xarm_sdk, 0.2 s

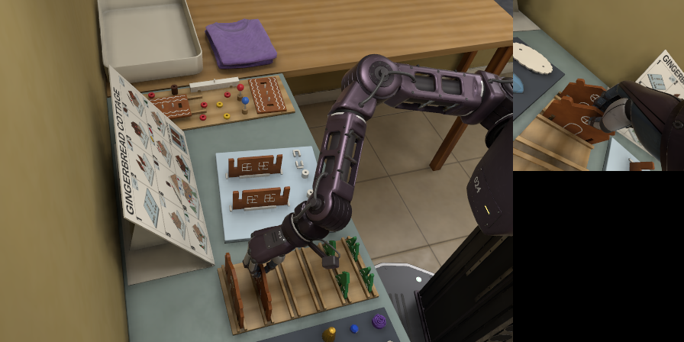R 567 124 963, 8 2 -100, 98 20 9, 6, tips 13 30 105, 20 49 105, 6 48 105, -8 34 55, -18 33 50. Base. Camera 617 494 1750, -4 -62 -79, -100 0 5
arm.set_servo_cartesian([567.2, 124.2, 962.7, 175.0, -0.3, 101.7])
arm.set_gripper_position(59)
arm.move_thumb(12.7, 30.0, 104.8)
arm.move_index(20.0, 48.8, 105.0)
arm.move_middle(5.8, 47.5, 105.5)
arm.move_ring(-8.1, 34.2, 55.3)
arm.move_little(-18.3, 33.0, 49.5)
base.move(0.0, 0.0, 0.0)

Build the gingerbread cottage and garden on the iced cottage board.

arm.set_servo_cartesian([567.2, 124.1, 962.5, 175.0, -0.3, 101.7])
arm.move_thumb(12.8, 28.7, 104.5)
arm.move_index(20.0, 44.8, 106.0)
arm.move_middle(5.7, 48.9, 105.1)
arm.move_ring(-8.1, 34.2, 55.4)
arm.move_little(-18.1, 33.1, 49.3)
base.move(0.1, 0.0, 0.0)
